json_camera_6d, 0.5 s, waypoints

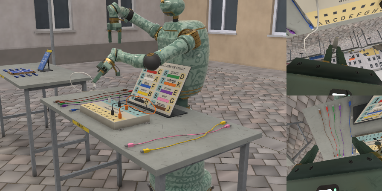R -194 -370 2147, 0 97 24, 60 19 -78, 110. L -279 -83 1808, -56 76 -34, 36 -15 -92, 14. Base. Camera 1395, -1 -97 -24
{"right": {"position": [-0.194, -0.370, 2.147], "rotation": [0.800, -0.146, 0.582, 0.600, 0.191, -0.777], "gripper": 0.110}, "left": {"position": [-0.279, -0.083, 1.808], "rotation": [0.751, 0.634, 0.186, 0.356, -0.151, -0.922], "gripper": 0.014}, "base": [0.000, 0.000, 0.000]}

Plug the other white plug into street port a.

{"right": {"position": [-0.194, -0.370, 2.147], "rotation": [0.800, -0.145, 0.582, 0.600, 0.190, -0.777], "gripper": 0.110}, "left": {"position": [-0.304, -0.004, 1.863], "rotation": [0.476, 0.718, 0.507, 0.581, 0.176, -0.795], "gripper": 0.000}, "base": [0.000, 0.000, 0.000]}
